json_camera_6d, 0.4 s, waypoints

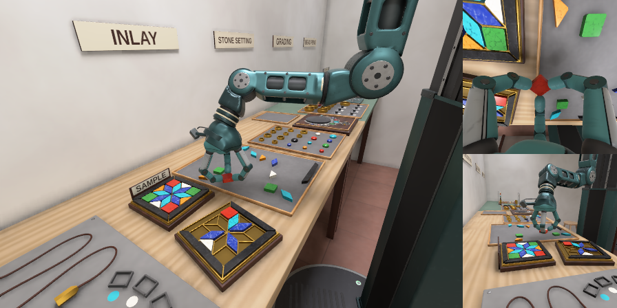R -9 66 591, 10 90 43, 87 -28 40, 30, tips 0 -23 136, 21 12 137, -20 12 136. Base. Camera 352, -5 -91 -41
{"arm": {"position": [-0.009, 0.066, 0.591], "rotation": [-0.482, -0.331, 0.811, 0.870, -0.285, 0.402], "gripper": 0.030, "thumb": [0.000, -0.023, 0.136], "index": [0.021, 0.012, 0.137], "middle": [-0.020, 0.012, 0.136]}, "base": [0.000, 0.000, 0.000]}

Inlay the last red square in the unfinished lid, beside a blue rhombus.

{"arm": {"position": [-0.010, 0.144, 0.443], "rotation": [-0.779, -0.168, 0.604, 0.613, -0.410, 0.676], "gripper": 0.016, "thumb": [0.000, -0.018, 0.132], "index": [0.010, 0.006, 0.130], "middle": [-0.010, 0.006, 0.130]}, "base": [0.000, 0.000, 0.000]}
